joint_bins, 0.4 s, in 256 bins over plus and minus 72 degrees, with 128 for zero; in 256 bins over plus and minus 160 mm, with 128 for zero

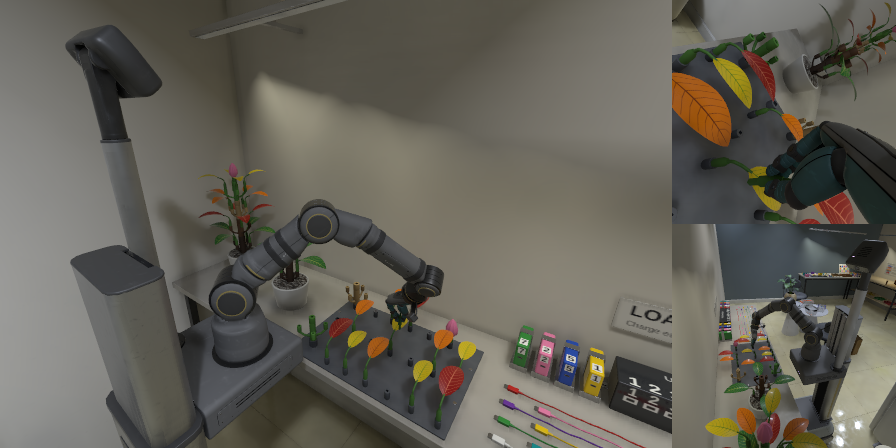R joints 44 44 -5 84 43 74 -159, 430 -247 135, 29 -3 -96, 10 99 0, 4, tips 12 28 104, 20 43 106, 6 47 105. Torso joints 582. Base. Camera -299 -597 715, 74 59 -34, 62 -79 -2

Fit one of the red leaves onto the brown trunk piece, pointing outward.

111 100 135 159 142 98 155 0 129 128 128 128 128 128 128 128 128 128 128 128 128
